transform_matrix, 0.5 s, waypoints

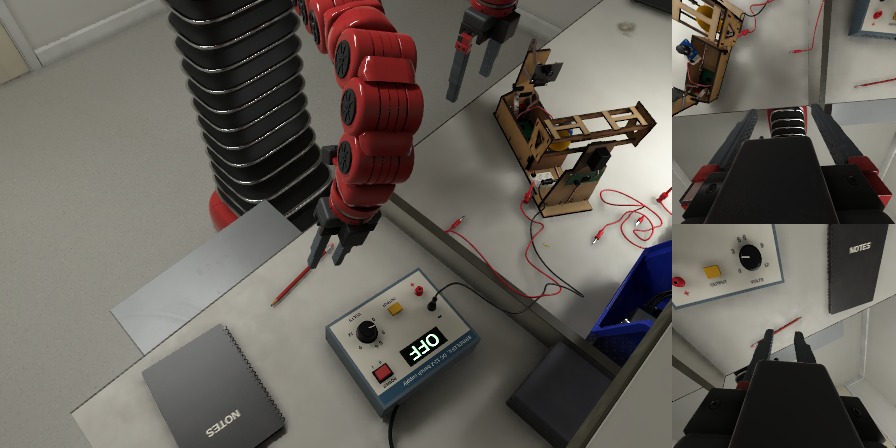R 625 -371 1023, -15 -21 -97, -43 -86 26, 30. L 595 -11 1147, 0 0 -100, 0 -100 0, 80. Camera 907 -629 1684, -40 40 -83, 70 72 1
right matrix: 0.888 -0.433 -0.152 0.625 -0.457 -0.863 -0.213 -0.371 -0.039 0.259 -0.965 1.023; gripper: 0.030
left matrix: 1.000 0.000 -0.002 0.595 0.000 -1.000 0.001 -0.011 -0.002 -0.001 -1.000 1.147; gripper: 0.080

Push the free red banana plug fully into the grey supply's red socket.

right matrix: 0.570 -0.819 -0.063 0.658 -0.800 -0.571 0.183 -0.245 -0.186 -0.054 -0.981 0.985
left matrix: 1.000 0.000 -0.001 0.594 0.000 -1.000 0.001 -0.011 -0.001 -0.001 -1.000 1.146
